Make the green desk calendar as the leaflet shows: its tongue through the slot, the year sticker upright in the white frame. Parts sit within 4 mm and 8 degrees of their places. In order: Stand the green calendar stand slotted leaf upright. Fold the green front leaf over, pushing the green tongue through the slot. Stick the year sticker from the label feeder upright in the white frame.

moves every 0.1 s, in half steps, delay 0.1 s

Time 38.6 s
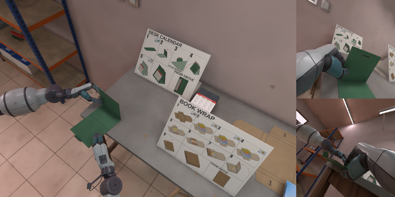C554 R444747361473542587487409540007t521538653i524578655m509554593e482759194 L442732415581548466450526418000t521449652i528432654m506434654e280719367

Rt500505500 Lt496489496i501513495m500503499
Rt500505500i501494500 Lt496490496i500511496m501502499
Rt500504500i501494500 Lt496491497i500510496
Rt500504500i501494500
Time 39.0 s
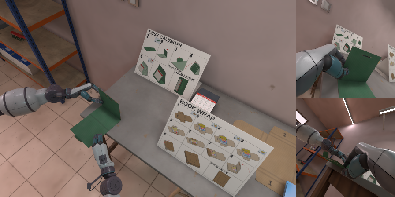C554 R444747361473542587487409540000t522544653i524572655m508554593e482759194 L442732415581548466450526418000t522450653i530431654m506434655e280719367

Rt500505500i500499500 Lm500502499
Rt500502499i501496498 Lt496492497i499509497
Rt500506498i501492497m500500497
Rt501509497i502487496m500499496
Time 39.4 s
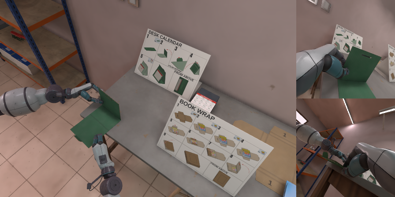C554 R444747361473542587487409540000t522547654i524570656m508554593e482759194 L442732415581548466450526418000t522450653i530431654m506434655e280719367

R502496501496500507500t501510497i502487496 Li500510496
R505484503491500520500m500500496 L502508501499500502500m500502499
R506476506488502530500m500500496
R506472506486504533500m500500496 Lt496493498i500509497
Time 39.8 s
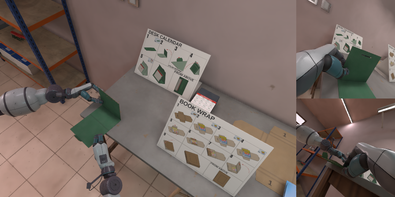C554 R444746361471543586493410542000t522547653i525568655m509554589e483758194 L442732415581548466450526418000t522450653i530431654m506433655e280719367

R505474507484504532500m500500496 L501508503496500502500
R508474509484504532500 L501506503494500506500
R508476509484506532500m500500496 L502506504493500508500
R510478510483508534500 L503506502492500509500
